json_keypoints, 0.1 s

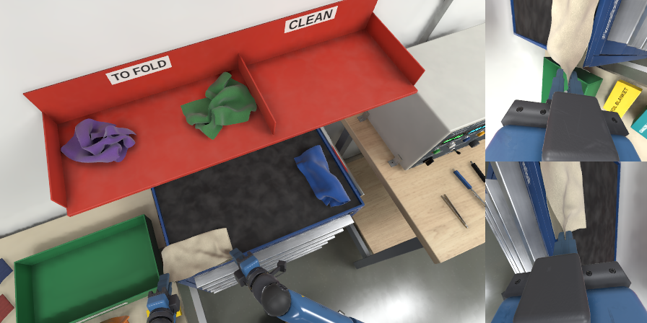R 540 144 31, 74 24 -63, 65 0 76, 2. L 546 370 32, 76 -14 -64, -64 0 -77, 13. Base. Camera 390 156 991, 42 -14 -90, -37 -93 -2
{"right": {"points": [451.9, 114.5, 106.3, 533.4, 143.8, 22.5, 547.5, 143.8, 39.1]}, "left": {"points": [454.7, 386.7, 108.9, 535.1, 370.5, 19.8, 556.2, 370.4, 44.9]}, "base": [0.0, 0.0, 0.000]}

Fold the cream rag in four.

{"right": {"points": [451.7, 114.1, 106.2, 529.5, 143.6, 18.2, 550.8, 143.5, 43.1]}, "left": {"points": [454.4, 386.5, 108.7, 534.9, 370.3, 19.7, 556.0, 370.3, 44.8]}, "base": [0.1, 0.0, 0.000]}
